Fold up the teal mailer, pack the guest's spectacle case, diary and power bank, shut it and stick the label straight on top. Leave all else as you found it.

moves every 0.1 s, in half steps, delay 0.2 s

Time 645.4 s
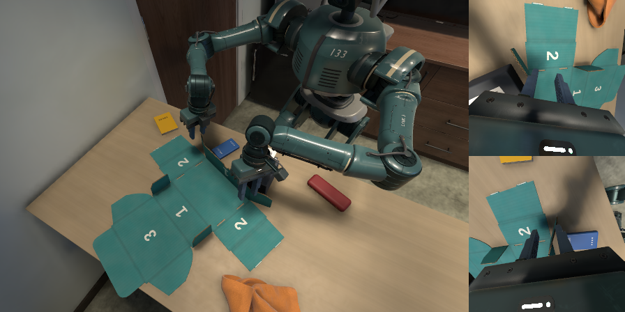C554 R461665389483599502575512565033e464623462 L510661326494597475422480441034e586614318

L518510507506488494500
hold
hold
hold
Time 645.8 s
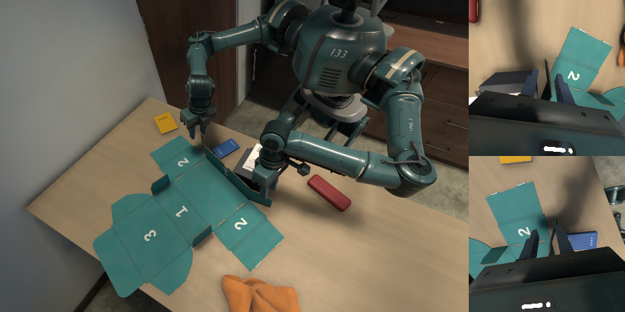C554 R461665389483599502575511565033e464623461 L520665330502598483435488425034e590616317

hold
R500500500 L501500501
R501498501 L503498503
hold
L501498501
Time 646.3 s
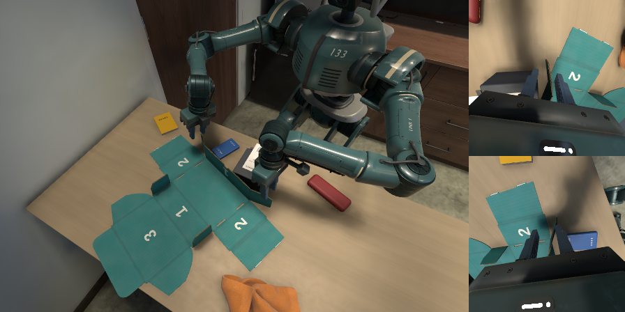C554 R461665389483599502575511565033e464623461 L520665330503599483434489425034e590616317

R500500500
hold
hold
R508504503506504494500 L499504493504504496500
R521508504511510489492e503492483 L497508486511510489492
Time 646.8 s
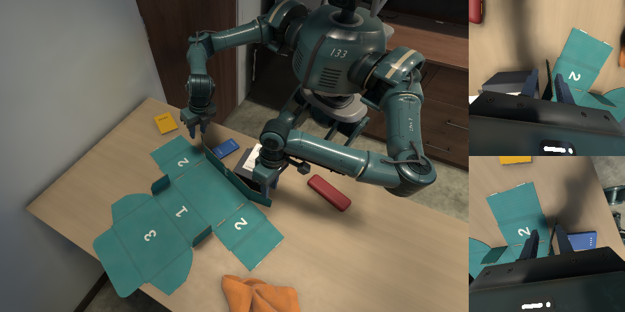C554 R461664389483599502575511565033e464623462 L520665330503599483434489425034e590616317

R518528504510508490500e503498486 L497528489511508489500
R507550501506504494469e503512497 L497550494506504494467
R500544500 L496542496
R494518497 L496518493
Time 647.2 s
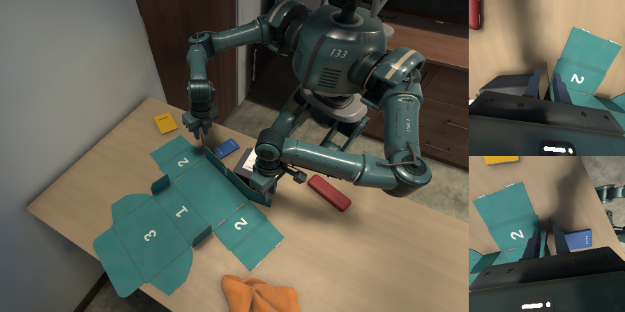C554 R464671390490599509579502561017e464624459 L520671328508599489430498428017e588618317

R494504497499498501500 L494504489499500501500
R500504497 L493504484
R503506497499496501500 L483502477497526500500
R503506497 L472502469496558499500
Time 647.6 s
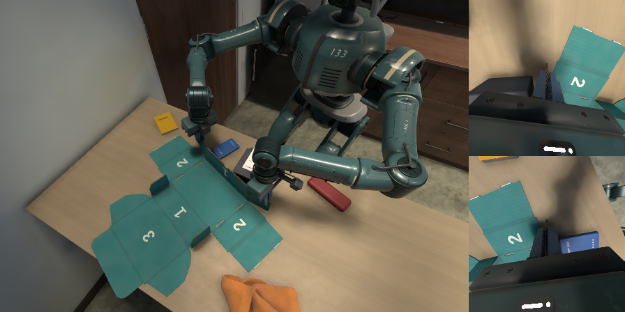C554 R463672389489599509579504561007e464624459 L518672325507599488431496428006e587619317

R504506496499496501500 L463502472496586499500
R506506494497496500500 L456502479494602497500
L452502491493610496500
L450504501494612494500
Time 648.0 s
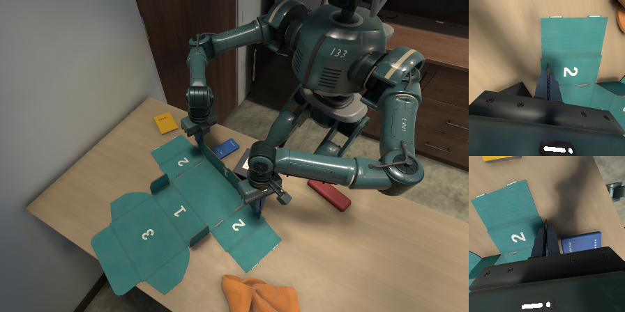C554 R462672389487599507579506561004e464624459 L510672319499598482403494477003e585618318

L452504514494612494500
L455504525496612493500
L462506535496614493500
R508508497 L469506542496612493500e487496507
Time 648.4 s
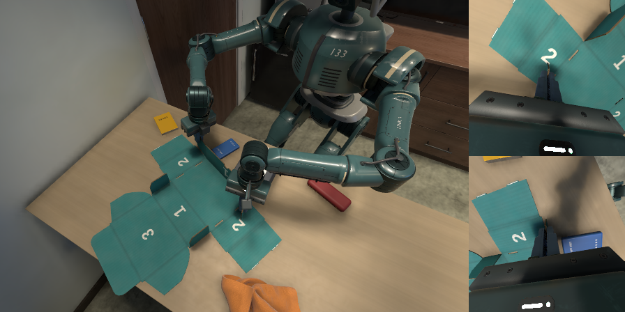C554 R462672388487599507579506561004e464624459 L498671321487598484417499556002e580617320

R501506493 L479508549496612493500e489494506
R492506489499494499500 L491508554496612493500
R482506479500470500500 L503510554496612493500
R472504469501438501500 L511508554496610496500
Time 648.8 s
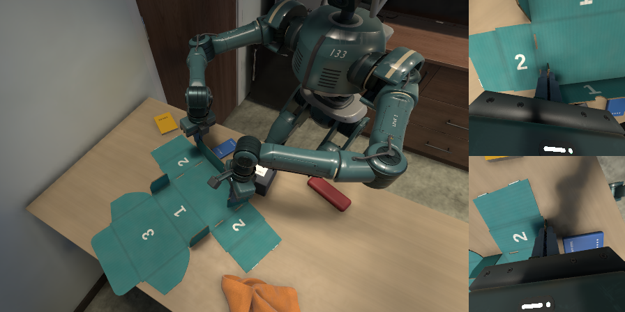C554 R460672387487599507578506562002e465624458 L492672330482598494487504599002e576616322

R470504459503412503500 L513508541496588496500
R475504452504398504500 L511508526497558497500
R485504448503392506500 L507506513499532499500
R496504445503390506500 L503506503500510500500
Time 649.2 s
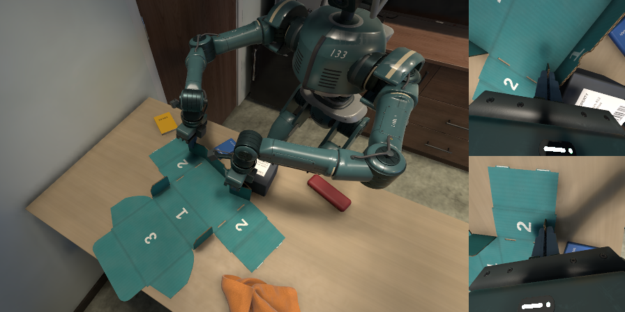C554 R455672379483599500529504595002e466622454 L495672339484599503549506587002e577617322

R507504448503390506500 L494504486501468501500
R517504449503390506500 L486504463503420503500
R527504453503390506500 L490502448504392504500
R536504459501390507500 L499502445503386506500
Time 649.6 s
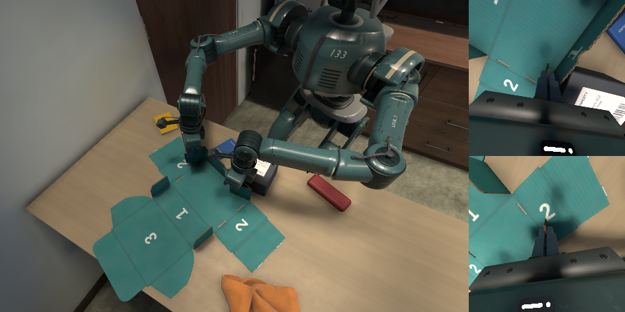C554 R456671368485598490450501586002e467620449 L493672336483598500527505596002e576617322

R543506469501390507500 L510502445503384506500
R548506478503390506500 L521504448504386504500
R551508489503390506500 L519504465503418503500
R552508499501390504500 L507504484500464503500
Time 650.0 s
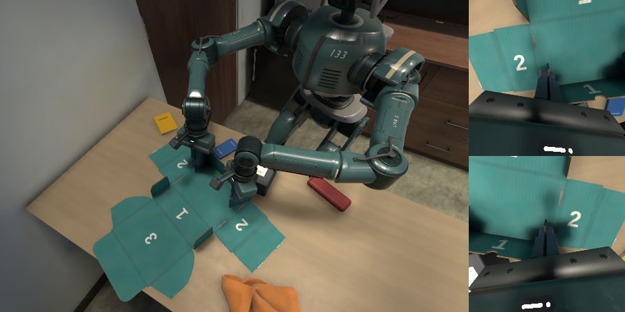C554 R465671362493598483402496521002e469620446 L495672325484598489444501583002e578616321

R542508506503412503500
R527506507501442501500 L499504499
R516506504500468500500
hold
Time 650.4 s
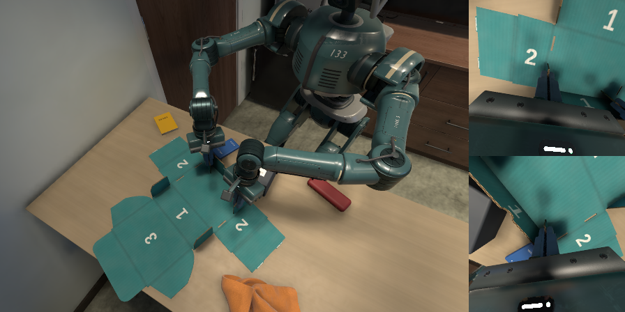C554 R473672362501599483408494460002e468620446 L497672323486598487432500574002e579616321

hold
R507506501
R503506500500500497500
R484504496499542496500
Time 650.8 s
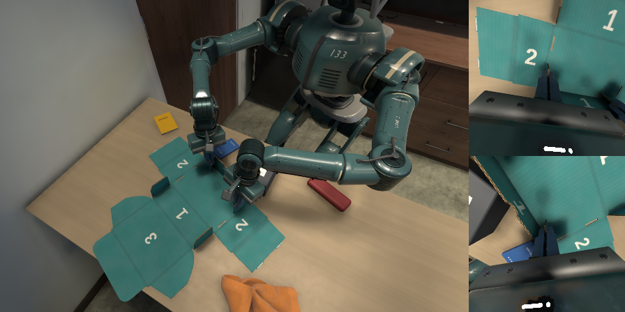C554 R474672362501599483410493456003e468620446 L497672323485598487432500574002e579616321

R463504491497586494500
R449504497494610494500
R445504507494614494500
R448504518494616494500
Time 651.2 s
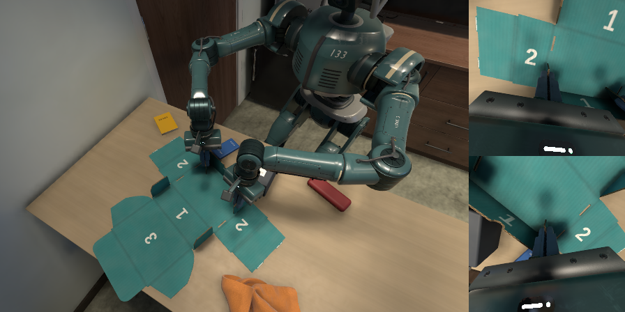C554 R467672361495598482400496509002e469620446 L497672323486598487432500574002e579616321

R455504525496608496514
R473504518497568497500
hold
R499500501
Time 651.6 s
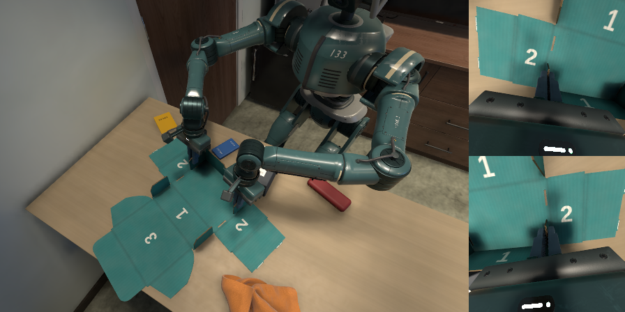C554 R458672365486598487431500572016e468621448 L497672323486598487432500574002e579616321

R494502497497500503540
R475516477491500511540
R454534459483500520537
R451548456482500521500
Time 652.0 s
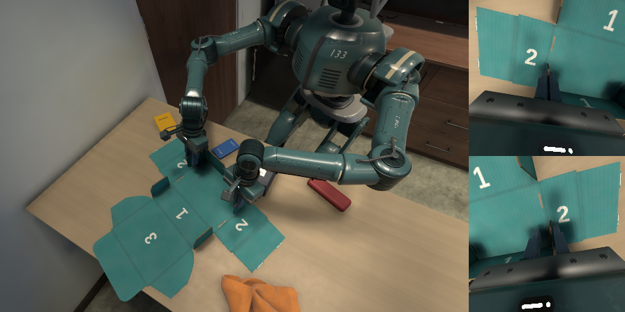C554 R455673364482597484432500574034e468621448 L497672323486598487432500574002e579616321

R461554466486500517500 L499504499499500501520
R479554482490500510500
R496548496 L497496497499500501495
R501550504 L486458489497500503500
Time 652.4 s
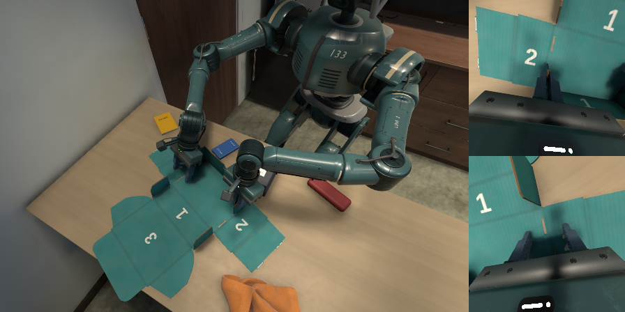C554 R447682356471592473432500574062e470626445 L497672323485598487432500574014e579617321

L470428473494502506500
L444438449489504514500
L420468428484504518500
L410482415482506521500
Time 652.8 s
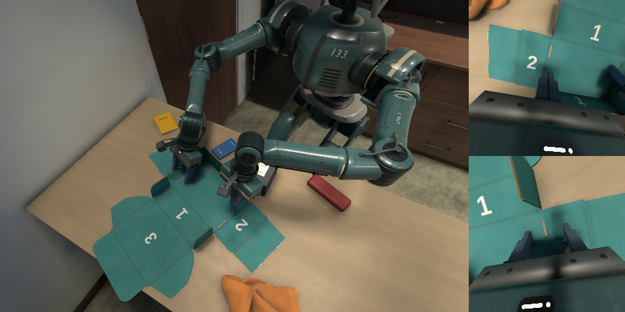C554 R447682356471592474432500574062e470626445 L491660317479596482434500575000e576612322

L407486412479506524500
L406498413476506527500
L408516419473508530500
L425548433474508528500
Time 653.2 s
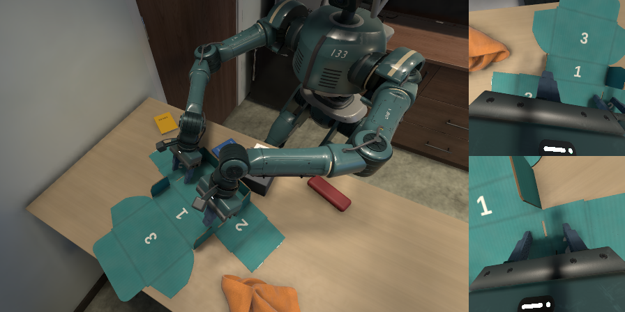C554 R447682356471592474432500574062e470626445 L471657299462587469437500578000e565612329

L446572452479506524500
L470556473489502514500
hold
L494506497499500501500
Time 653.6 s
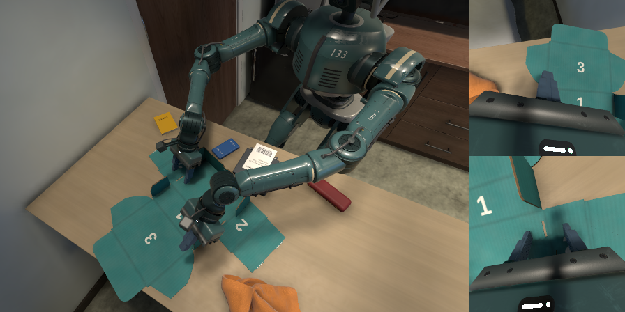C554 R447682356471592474432500574062e470626445 L461667288448575459440502580000e560620334

L496506499
L496510499
L499526499499500501500
L506538500500500500500
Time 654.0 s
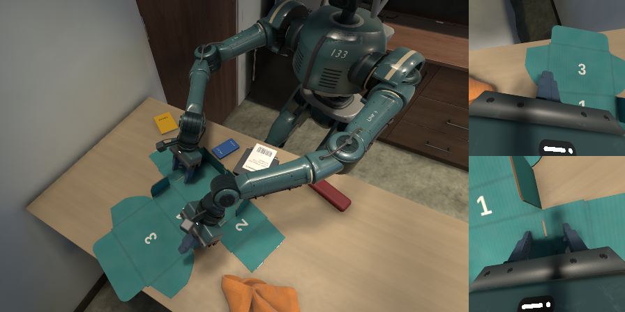C554 R447682356471592474432500574062e470626445 L460668288447574459440502580000e560621334

L520526511509498492500
L531506526513500487500
L528488526500500503500
L525486520484500521500
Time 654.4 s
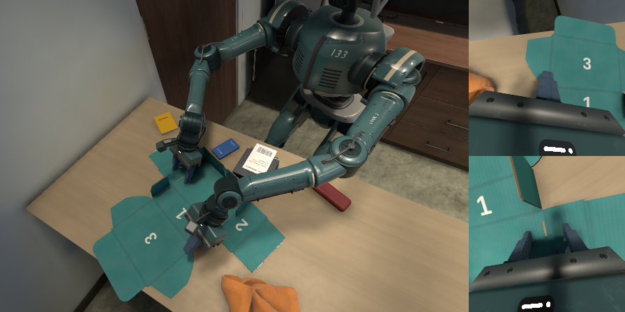C554 R447682356471592474432500574062e470626445 L464671291450578462440501580000e564622331

L525486523479500530500
L531488531480500528500e571504464
L537492540486500520500e558504473
L539500543497502506500
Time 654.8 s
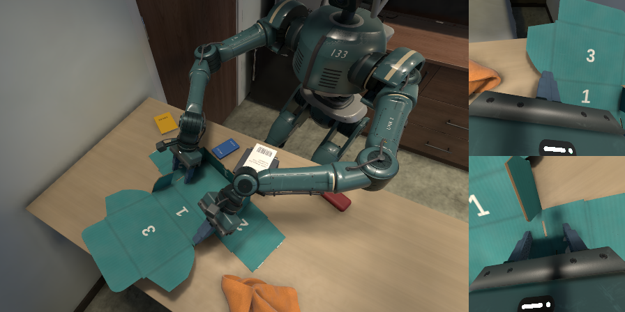C554 R447682356471592474432500573062e470626445 L471665296436560451440500580000e579621321

L539510543507502490500
L538520538514500480500
L534526534518500476500
L527530527517500477500
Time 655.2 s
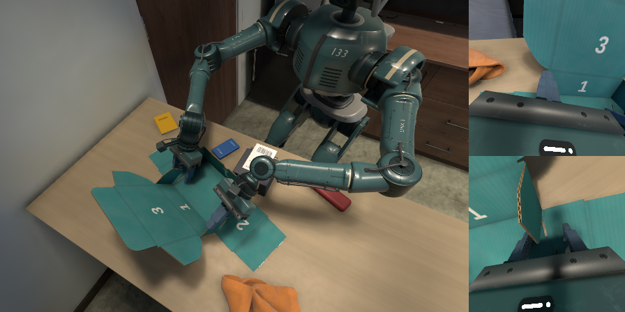C554 R447682356471592473432500573062e470626445 L479662305437561452440500580000e587620318

R501544504500502500484 L518526518511500483500
R500536503 L510526510509500489500
R499532501 L504522504506500492500
hold
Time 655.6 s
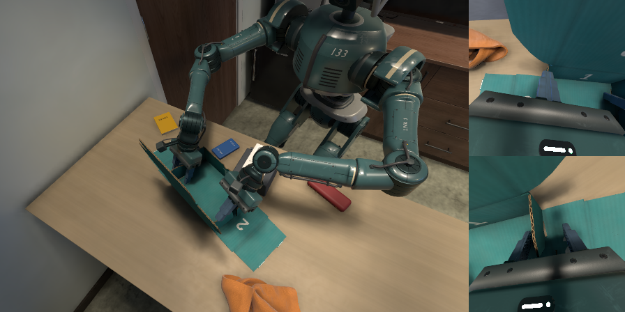C554 R447682356471592474432499574050e470626445 L484665310443571458440500580000e587618317

hold
hold
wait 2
R501530499499500501484 L496516493
R501530499499500501470 L494514491
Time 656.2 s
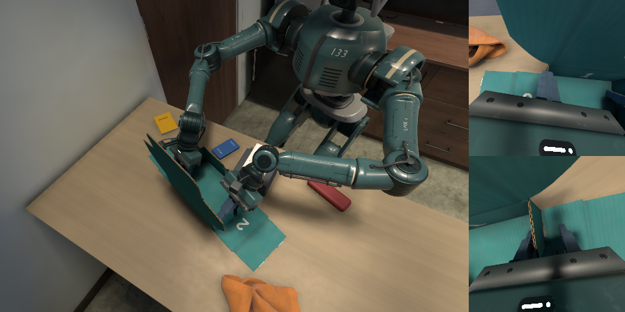C554 R447682356471592474432500574048e470626445 L484665310444572458440500580000e587618317

hold
L496514496
hold
R503532500499500499479
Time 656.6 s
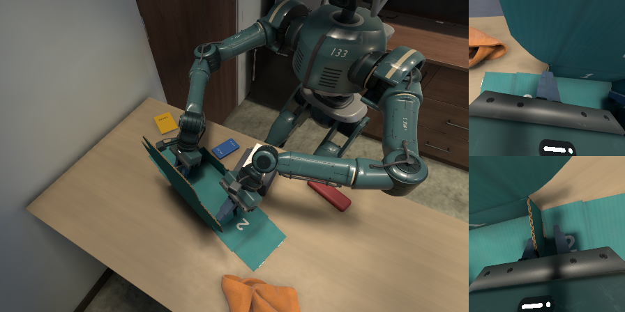C554 R447682356471592474432499574021e470626445 L484665310444572458440500580000e587618318

hold
hold
hold
hold
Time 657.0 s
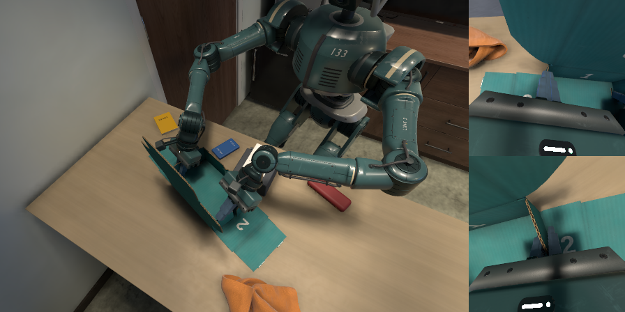C554 R447682357471592473432500573006e470626446 L484665310445572458440500580000e587618318

hold
L501512496504500496500
R503540503 L524490496510496487500
R503548506e503518500 L552472493518492476500e516460493
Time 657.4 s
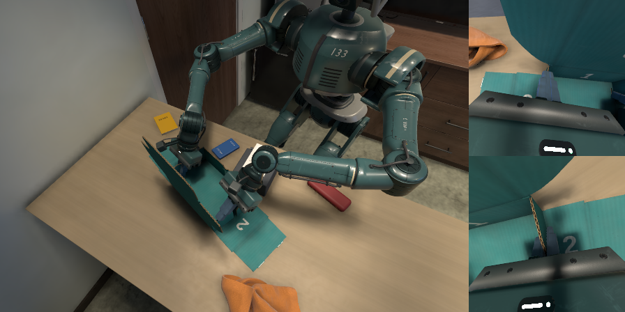C554 R447682356471592472431500573003e470626445 L484665309445572459440500580000e587618317

R503550506e503516500 L576480478533486456500
L592510462543482444500
L586530448533488462500
L575538437
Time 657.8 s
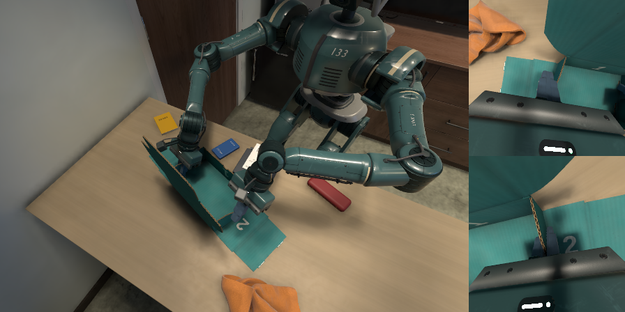C554 R447682356471591472431500573003e470625445 L500662305473592473432502573000e590611317

L570546428
L561550428
L545568444
L530578462
